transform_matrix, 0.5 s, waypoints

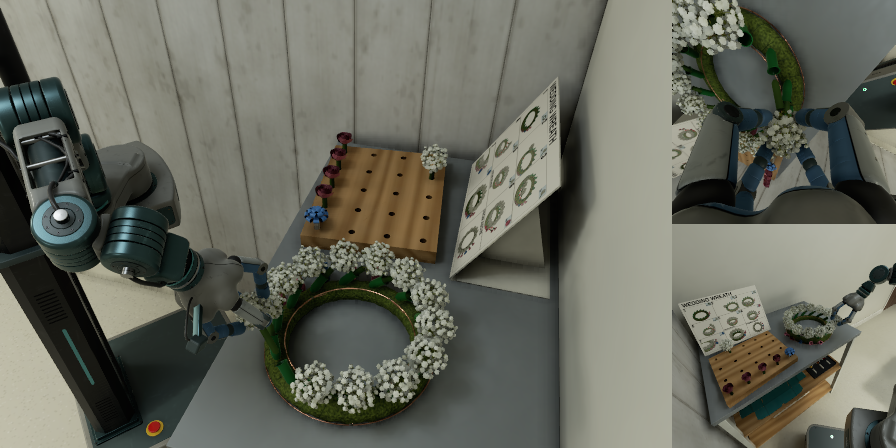R 147 -542 130, 51 8 -86, -26 96 -6, 50, tips 0 -33 156, 33 0 157, 0 35 157, -30 0 157. Base. Camera -19 -1117 796, 38 66 -65, 86 -51 -2
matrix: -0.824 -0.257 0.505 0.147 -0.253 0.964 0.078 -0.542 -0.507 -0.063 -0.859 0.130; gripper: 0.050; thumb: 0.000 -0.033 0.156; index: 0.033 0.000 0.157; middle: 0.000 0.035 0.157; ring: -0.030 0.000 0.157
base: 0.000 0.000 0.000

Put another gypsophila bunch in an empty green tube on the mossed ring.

matrix: -0.835 -0.242 0.494 0.148 -0.234 0.969 0.080 -0.546 -0.498 -0.049 -0.866 0.126; gripper: 0.035; thumb: 0.000 -0.020 0.152; index: 0.009 0.001 0.146; middle: 0.000 0.012 0.147; ring: -0.010 0.001 0.148
